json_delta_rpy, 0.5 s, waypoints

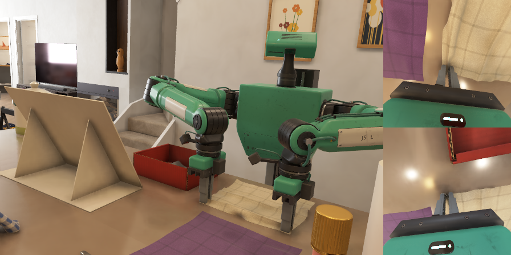R 640 14 933, 0 0 -100, -100 1 0, 9. L 642 237 933, 1 0 -100, -100 1 -1, 8. Base. Camera 1329 427 1286, -81 -55 -20, -57 82 6

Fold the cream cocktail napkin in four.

{"right": {"position": {"x": 7.3, "y": -0.4, "z": -2.0}, "rotation": {"roll": -0.3, "pitch": -0.2, "yaw": 0.0}, "grip": 0.21}, "left": {"position": {"x": 6.7, "y": 0.2, "z": -0.1}, "rotation": {"roll": 0.0, "pitch": 0.2, "yaw": 0.0}, "grip": 0.21}}
